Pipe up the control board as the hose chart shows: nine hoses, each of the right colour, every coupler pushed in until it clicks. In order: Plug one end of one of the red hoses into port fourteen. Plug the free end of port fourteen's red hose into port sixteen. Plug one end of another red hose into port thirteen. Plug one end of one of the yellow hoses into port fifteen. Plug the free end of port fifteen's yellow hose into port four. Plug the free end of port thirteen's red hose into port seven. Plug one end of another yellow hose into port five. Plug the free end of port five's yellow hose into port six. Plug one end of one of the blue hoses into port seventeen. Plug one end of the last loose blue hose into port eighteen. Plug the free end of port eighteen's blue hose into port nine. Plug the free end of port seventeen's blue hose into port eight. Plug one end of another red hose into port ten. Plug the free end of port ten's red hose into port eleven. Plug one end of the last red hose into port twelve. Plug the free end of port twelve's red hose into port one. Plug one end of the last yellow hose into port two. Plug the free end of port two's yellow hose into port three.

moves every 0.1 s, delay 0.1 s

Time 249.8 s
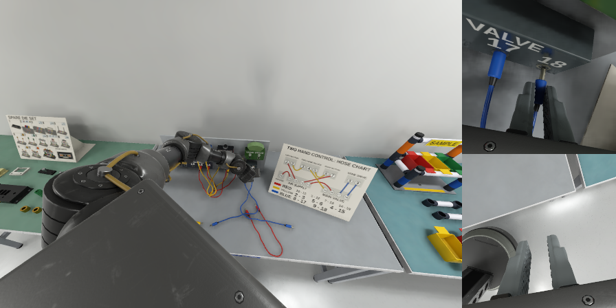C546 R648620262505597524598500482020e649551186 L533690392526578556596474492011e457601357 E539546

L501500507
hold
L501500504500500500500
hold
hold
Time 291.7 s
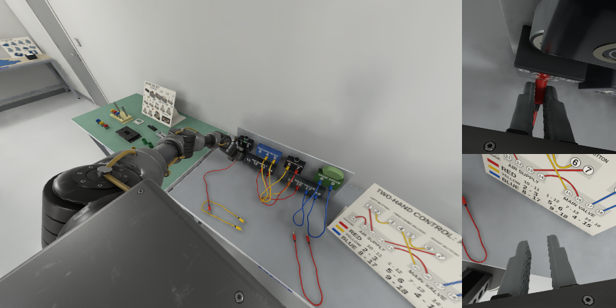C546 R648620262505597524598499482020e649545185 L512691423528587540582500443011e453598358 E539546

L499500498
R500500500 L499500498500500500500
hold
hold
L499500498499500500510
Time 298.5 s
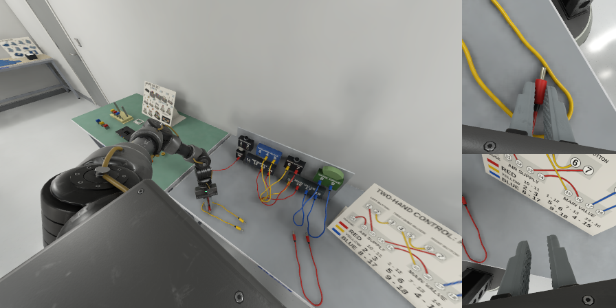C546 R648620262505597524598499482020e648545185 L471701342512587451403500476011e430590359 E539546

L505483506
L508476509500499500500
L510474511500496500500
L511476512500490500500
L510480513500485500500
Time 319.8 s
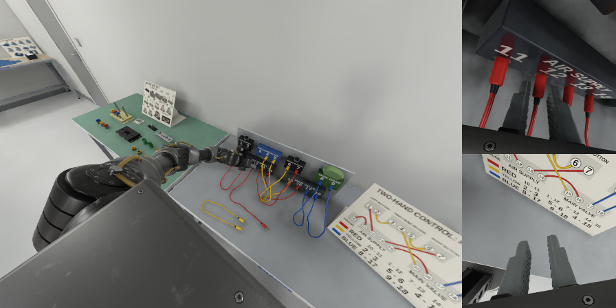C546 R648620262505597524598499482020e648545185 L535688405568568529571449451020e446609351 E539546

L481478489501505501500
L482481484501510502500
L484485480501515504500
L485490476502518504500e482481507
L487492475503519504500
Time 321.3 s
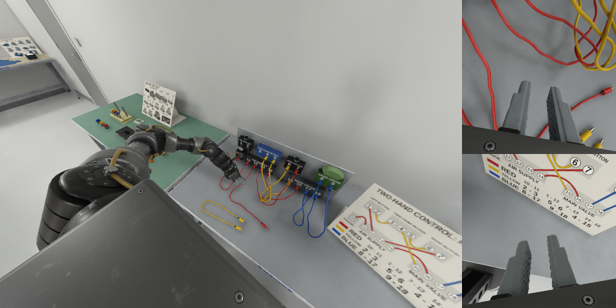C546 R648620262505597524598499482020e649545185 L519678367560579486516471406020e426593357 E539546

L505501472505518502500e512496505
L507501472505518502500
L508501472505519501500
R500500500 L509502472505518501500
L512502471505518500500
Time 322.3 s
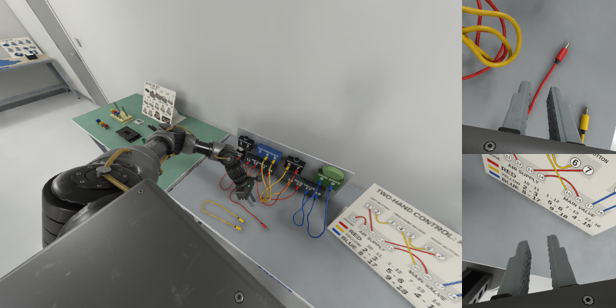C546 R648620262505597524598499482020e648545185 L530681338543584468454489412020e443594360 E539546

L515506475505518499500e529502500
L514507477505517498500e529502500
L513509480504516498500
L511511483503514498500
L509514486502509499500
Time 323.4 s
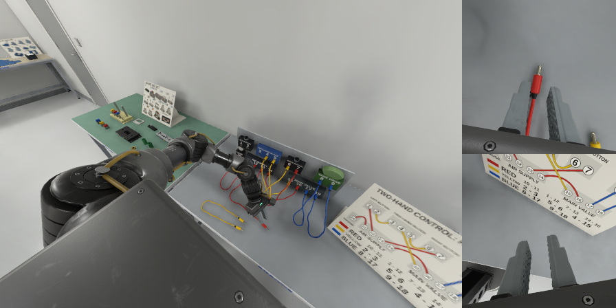C546 R648620262505597525598499482020e649545185 L540690322534586462425500433020e463600357 E539546

L504517496501499501500
L504521495
L503519497
L501516499
L500513499
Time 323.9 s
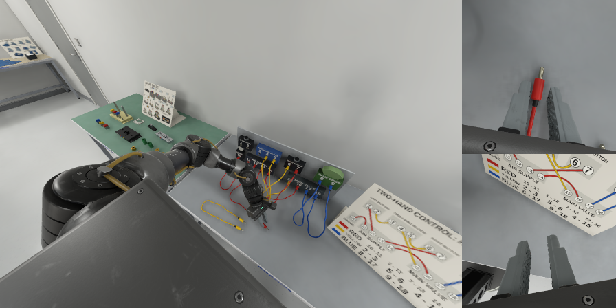C546 R648620262505597524598499482020e648545185 L541697320533587463426500433020e466604354 E539546

L500509499
L500505500
hold
hold
L500500500500500500480
hold
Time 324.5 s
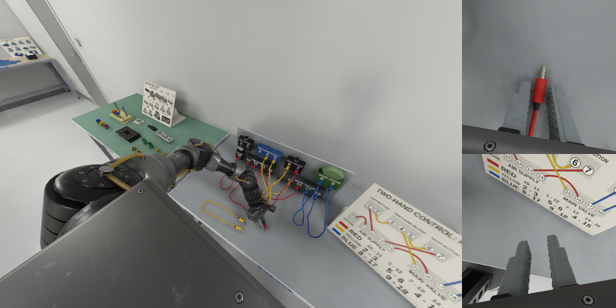C546 R648620262505597525598499482020e648545185 L542701320533587463426500433020e467606352 E539546

hold
hold
hold
hold
L499491501
L498482502
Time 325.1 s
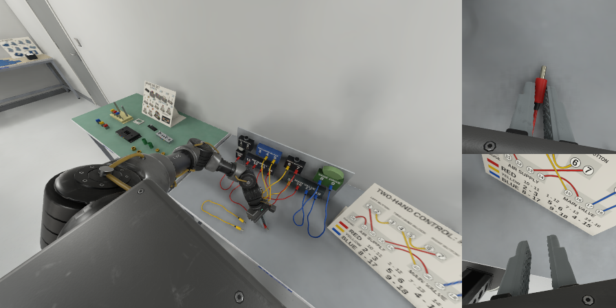C546 R648620262505597525598499482020e648545185 L542701320533587463426500433011e467606352 E539546

L495473505500498500500
L491469508500495500500
L486468514500490500500e472481513
L483470518499485500500e466482511
L479474521499482500500e460485508
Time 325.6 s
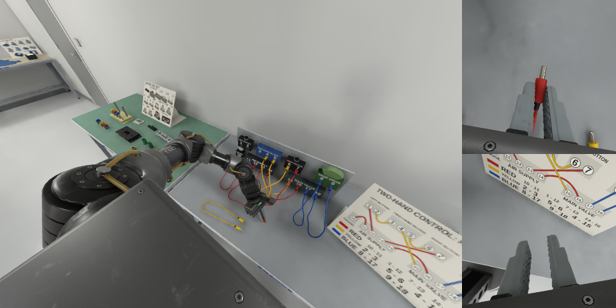C546 R648620262505597525598499482020e648545185 L538688324536587467431500427011e459599358 E539546

L476477524500480499500e458486506
L474481527500480500500
L473484528500480500500
L473486529500480500500
L473488529500480500500
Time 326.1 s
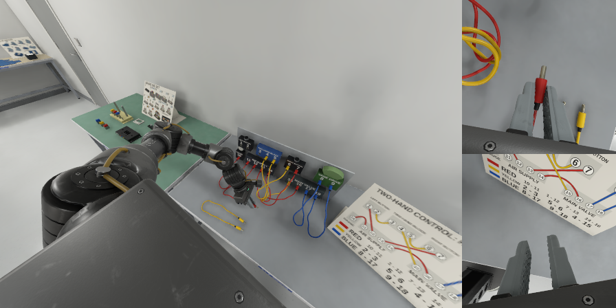C546 R648620262505597524598499482020e649545185 L526677337545587480460500408011e438592360 E539546

L476488530500480500500
L478488531500480499500
L480488532500480500500
L482488532500480500500
L485488533500480500500
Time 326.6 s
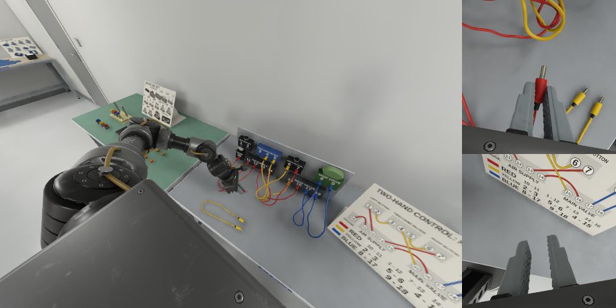C546 R648620262505597525598499482020e649545185 L513670352550587498495500400011e421586358 E539546

L486488534500480500500
L489488535501480500500
L490488536501480500500e496488502
L493488537500480500500e500490503
L495487539500480500500
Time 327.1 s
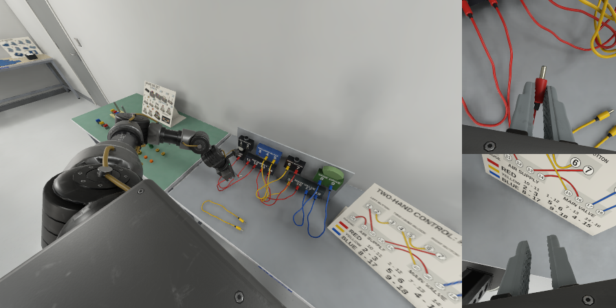C546 R648620262505597525598499482020e649545185 L507664370547587516531500405011e415580357 E539546

L497487541500480500500
L498488542501480500500
L499491541501480501500
L501493540500480500500
L503496539500480500500
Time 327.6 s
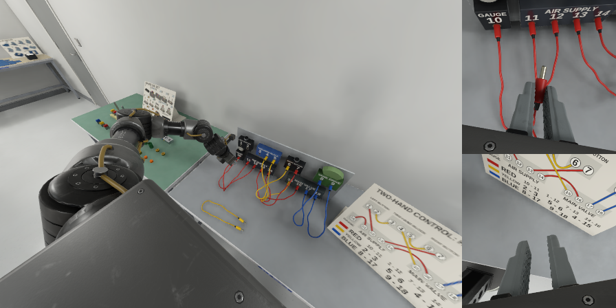C546 R648620262505597525598499482020e649545185 L505659391539587532562500422011e419578360 E539546

L505499537500482500500
L507503535501486501500
L508507532501490501500e525503506
L509509526
L509510519
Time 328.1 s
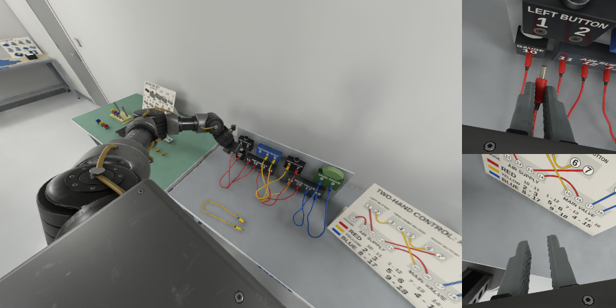C546 R648620262505597524598499482020e648545185 L508659410528587541582500442011e431580363 E539546

L505507509500500500500
hold
hold
hold
hold
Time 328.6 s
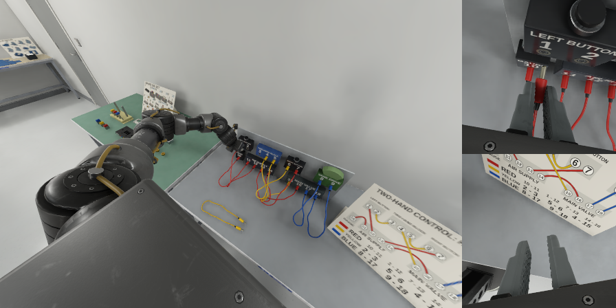C546 R648620262505597524598499482020e649545185 L510662415528587542583500444011e436581364 E539546

L501500505499500501500
L502499508498500501500
L503499508498500501500
L503500506
L503500505
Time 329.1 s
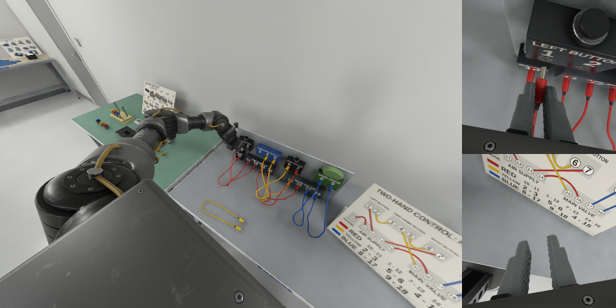C546 R648620262505597524598499482020e648545185 L511662417527588540583500444011e438581364 E539546

L502500505
L503500505
L504500506
hold
hold
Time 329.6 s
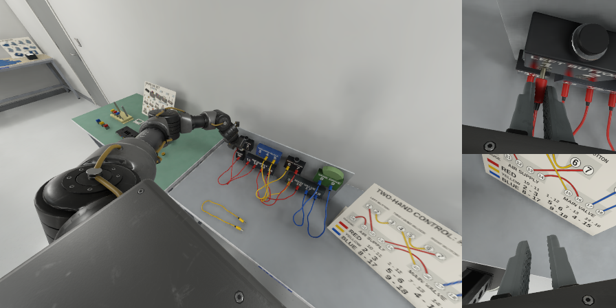C546 R648620262505597525598499482020e649545185 L512662420527588539582500443011e442581365 E539546

hold
L504501506
L507501510501500499500
L508501512502500499500
L508501513
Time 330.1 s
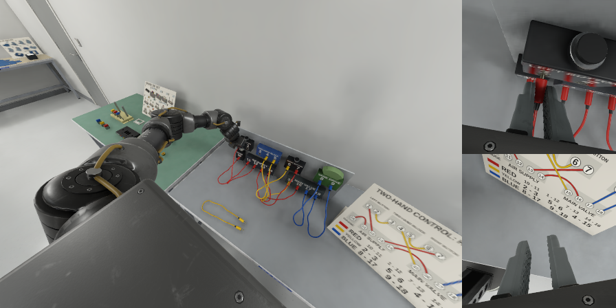C546 R648620262505597525598499482020e649545186 L513662422527588539582500443011e444581366 E539546

L508501513
L506501509
L502501504
L499500499501500499500
L498500498
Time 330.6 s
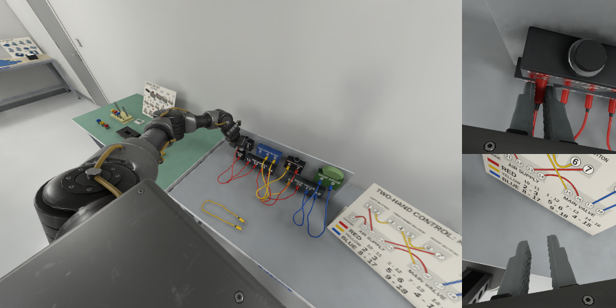C546 R648620262505597525598499482020e649545186 L514662423527588540582501443011e445582365 E539546

L499500498500500500500
R499499499 L499500498
hold
L498500499
L498500498499500500510
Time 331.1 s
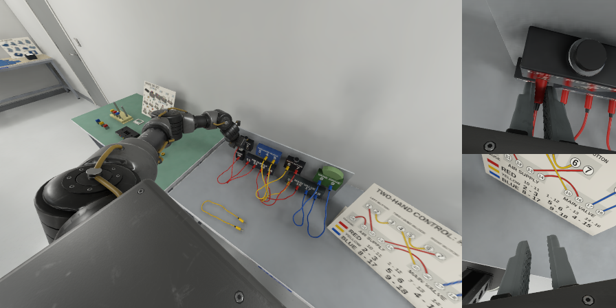C546 R648620262505597524598499482020e648545185 L513662422527588540583501444011e443582365 E539546

R500500500 L498500498499500500509
hold
hold
L499496498
R500500499 L499488495
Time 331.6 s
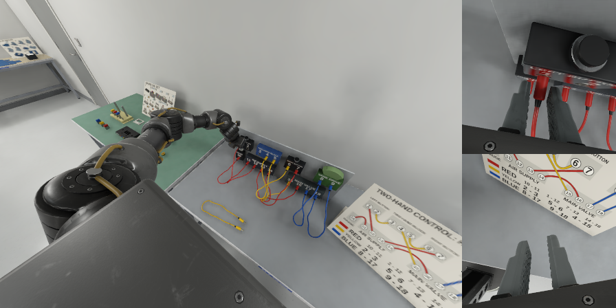C546 R648620262505597525598499482020e649545186 L513662421527588539582500443020e443582365 E539546

L497481489500501500500
L495478482500503500500e481486501
L494480476500508500500
L495486472500513500500
L496493469500517500500
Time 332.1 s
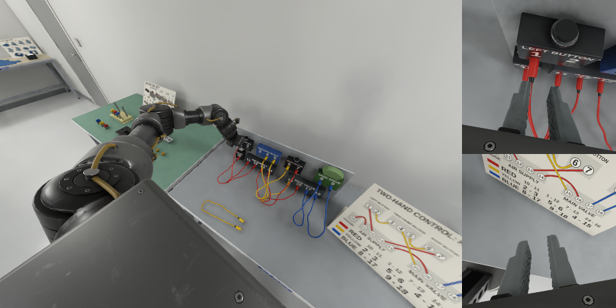C546 R648620262505597525598499482020e648545185 L511653413530588538578500437020e436577365 E539546

L497500467500519500500
L498506465500520500500
L499510463500519499500
L500513462500519499500
L500514463500519500500
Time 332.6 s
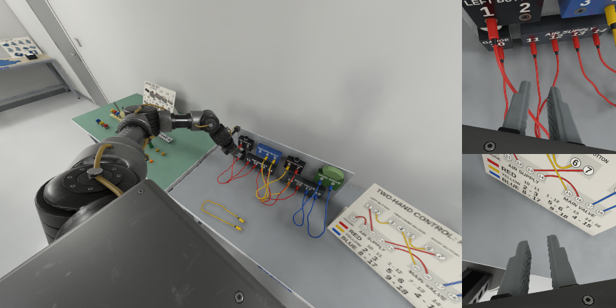C546 R648620262505597524598499482020e648545185 L510655395541587526553501415020e424576362 E539546

L500515463499519500500
L500515464499519499500
L499515465500519499500e494502497
L500514465500519500500e496502498
L500514464500519500500
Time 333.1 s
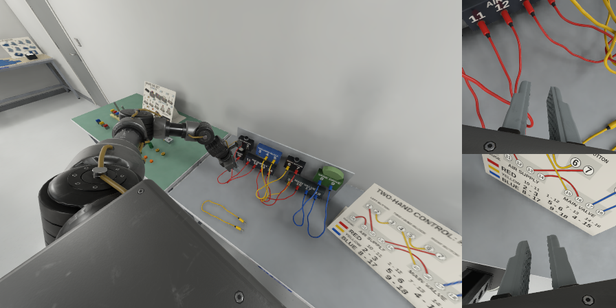C546 R648620262505597524598499482020e649545185 L510662377548587511522501402020e419579360 E539546

L500515464499519500500
L500514464499520499500
L500514464500520499500
L500515464500519500500
L500515462500519500500
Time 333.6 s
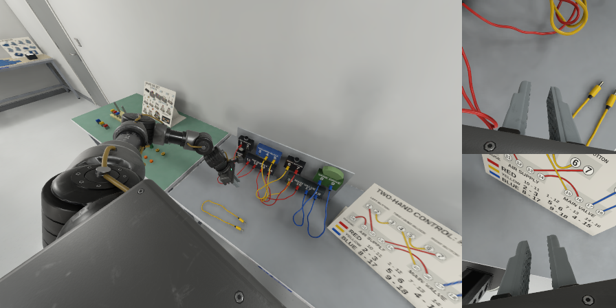C546 R648620262505597524598499482020e649545185 L510670358549587494487500401020e419582358 E539546

L500516463500519500500
L500516464500519500500
L501517465499519500500
L501518468499519500500
L501519472500517500500
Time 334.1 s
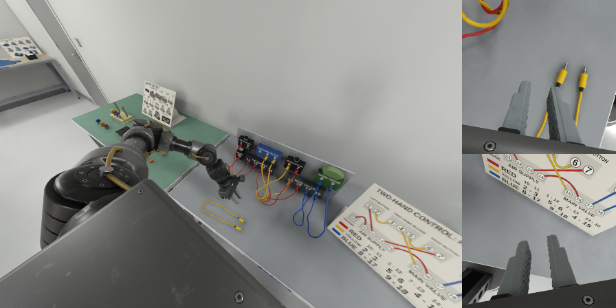C546 R648620262505597525598499482020e649545185 L510678339544587477454500411020e424588358 E539546

L501518476500516499500e516509501
L501520480500512500500
L502522486
L502519490
L500510495500500500500
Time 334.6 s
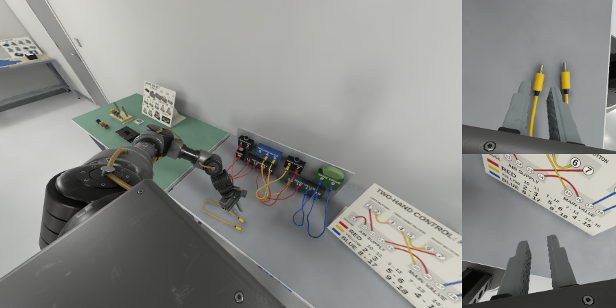C546 R648620262505597524598499482020e648545185 L511689329539587469437500422020e431594358 E539546

L500502499
hold
L500500500
L501501500
L503508498500499500500
L505516496
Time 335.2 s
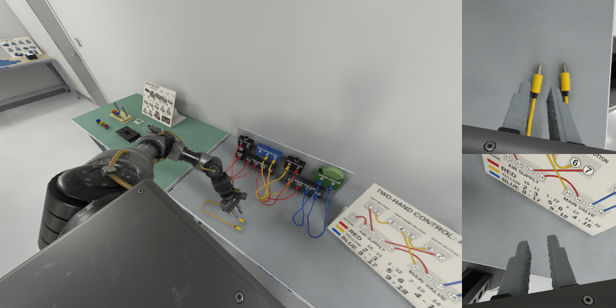C546 R648620262505597525598499482020e648545185 L512690328539587469438500422020e432596357 E539546

L505519496500499500500
L504519498500499500500
L502517498
L501513499
L500508499
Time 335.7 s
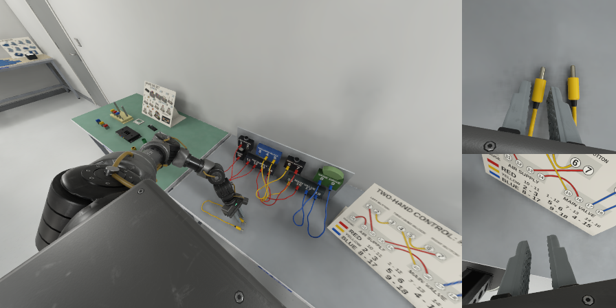C546 R648620262505597524598499482020e648545185 L514700327539587469439500421020e436602354 E539546

L500504500
L500502500
hold
L500500500500499500480
hold
L500500500500500500500
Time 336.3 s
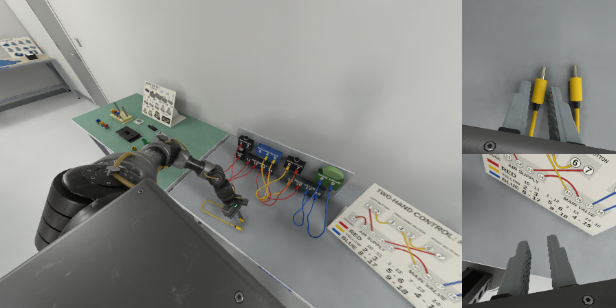C546 R648620262505597525598499482020e648545185 L514701327540587469439500421020e437603354 E539546

hold
hold
hold
L500492501
L500482502
L500473506500498500500
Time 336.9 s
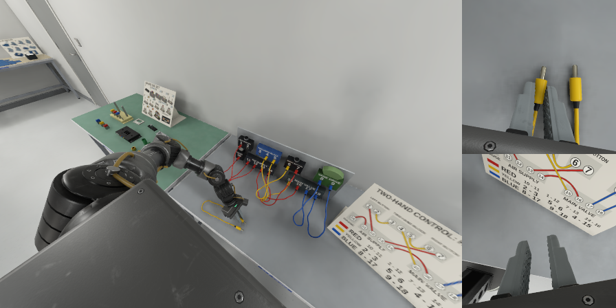C546 R648620262505597524598499482020e648545185 L514700327540587469439500421011e436603354 E539546

L500468509500496500500
L500467515500490500500
L500469519499485500500e484480506
L500473524499482500500
L500476527500481500500
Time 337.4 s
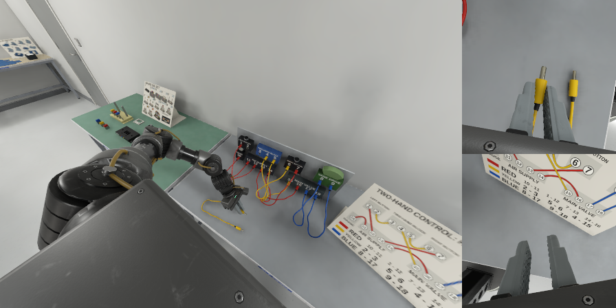C546 R648620262505597525598499482020e648545185 L513685333543587475450500413011e430594357 E539546

L500481530500480500500
L500484531500480500500
L500485532500480500500
L500486532500481500500
L500487531500481500500
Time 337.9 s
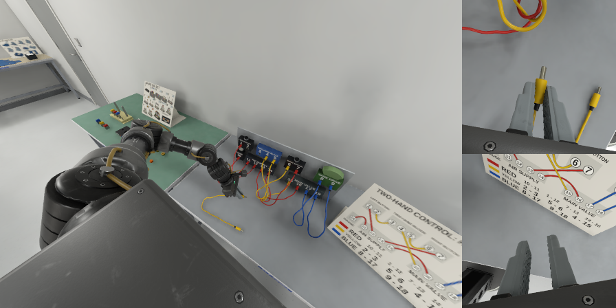C546 R648620262505597525598499482020e649545185 L513675348549587491483499401011e423588358 E539546

L500487531501480500500
L500487531501480500500
L500487531500481500500
L500487531500480500500
L500487531500480500500
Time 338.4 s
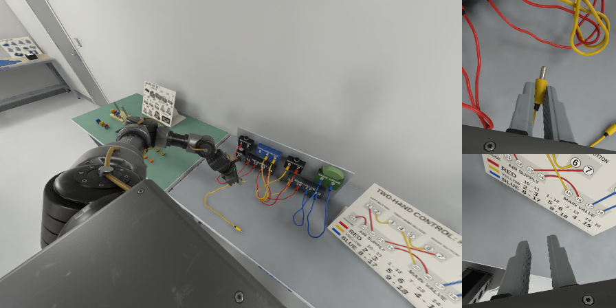C546 R648620262505597525598499482020e649545185 L513668364549587509518499402011e421585358 E539546

L500487531500480500500
L500486531500481500500e508493505
L501486532501481500500e510492506
L501487533501480501500
L501489533500480501500
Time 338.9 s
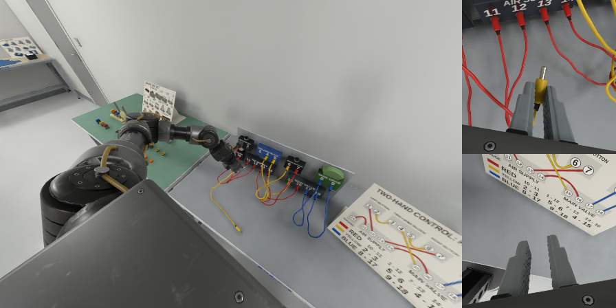C546 R648620262505597525598499482020e649545185 L513661380543587525551499414011e424582360 E539546

L502491533500480500500
L504496533500481500500
L507499532500482500500
L508503530500486500500
L510507528501491500500
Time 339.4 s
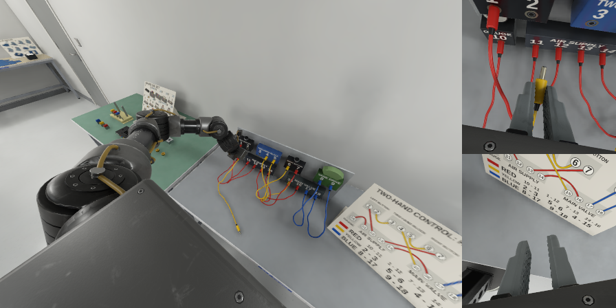C546 R648620262505597524598499482020e649545185 L515658398532587538577499437011e433581363 E539546

L510510524501495500500
L509510518
L505506510
L502502503
hold
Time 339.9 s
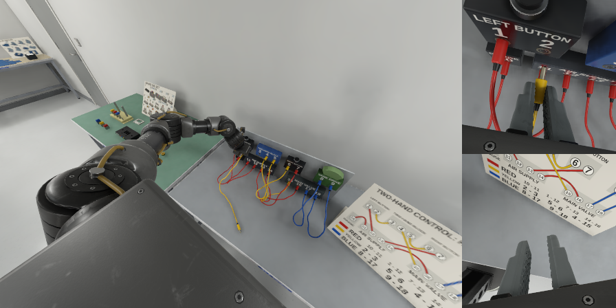C546 R648620262505597524598499482020e648545185 L520662408528587541583500444011e442584363 E539546

hold
hold
hold
L501498504499500501500
L502496507
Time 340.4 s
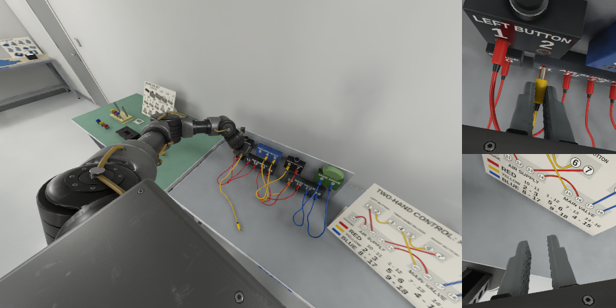C546 R648620262505597525598499482020e648545185 L520662409529587541583500444011e442584364 E539546

L503497508e507494503
L503500506
L503501505
L502501505
L503500505
